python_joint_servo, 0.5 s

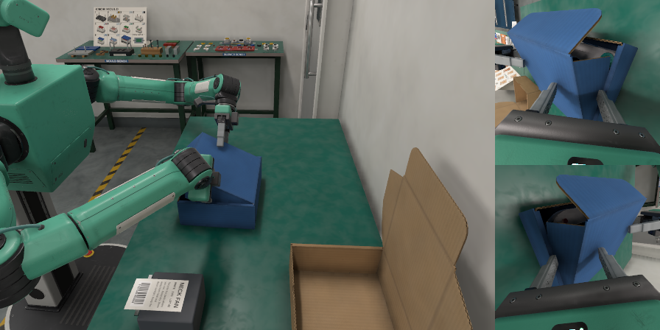R joints 87 50 -84 102 -60 59 -136, 590 -119 130, 0 71 -70, 1 70 71, 72. L joints 66 41 -55 102 102 -75 54, 591 95 130, 0 -70 -71, 0 71 -70, 71. Torso joints 508. Base. Camera 782 -897 687, -9 84 -53, 99 10 -1
right.servo_j([1.519, 0.877, -1.474, 1.782, -1.051, 1.027, -2.373])
right.gripper.move(0.072)
left.servo_j([1.146, 0.724, -0.952, 1.780, 1.773, -1.304, 0.937])
left.gripper.move(0.071)
torso.move(0.508)
base.move(0.000, 0.000, 0.000)

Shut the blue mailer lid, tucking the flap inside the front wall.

right.servo_j([1.558, 1.030, -1.463, 2.012, -1.052, 1.011, -2.275])
right.gripper.move(0.085)
left.servo_j([1.134, 0.724, -0.956, 1.780, 1.766, -1.296, 0.930])
left.gripper.move(0.075)
torso.move(0.509)
